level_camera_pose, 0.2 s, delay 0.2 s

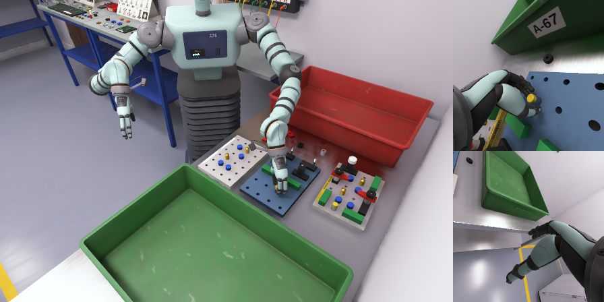R -361 591 791, 0 100 0, 8 0 -100, 81, tips 13 -10 103, 18 89 104, 3 90 105. L 158 742 628, 0 100 0, -28 0 96, 29, tips 12 -19 104, 20 -60 105, 5 -60 105. Base. Camera 783, -2 67 74, 100 3 0
R410648448500600500508500400081t500500500i500500500m500500500 L539685407500600500472500596029t500500500i500500500m500500500 B500500500

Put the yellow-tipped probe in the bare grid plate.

L539687407500600499472501596021t500494500i500503500m500505500
